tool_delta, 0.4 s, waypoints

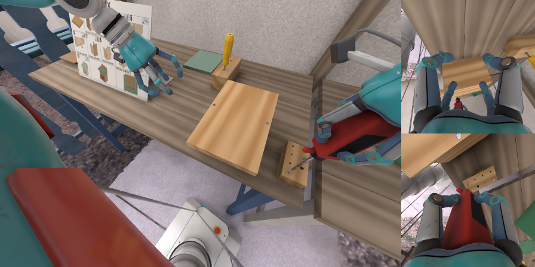R 231 188 118, -2 100 1, 98 2 -18, 34, tips 0 -25 122, 22 0 122, 0 23 122, -25 0 122. L -95 230 333, 51 86 2, -27 14 95, 70, tips 0 42 123, 42 0 123, 0 -42 123, -42 0 123. Base. Head 35 55. Camera 1226, 0 82 57, 100 0 0

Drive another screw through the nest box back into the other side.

R499500505500500500485t500539469i453500451m500452451r550500450 L500500500500500500499t500500500i501500500m500500500r500500500 B500500500
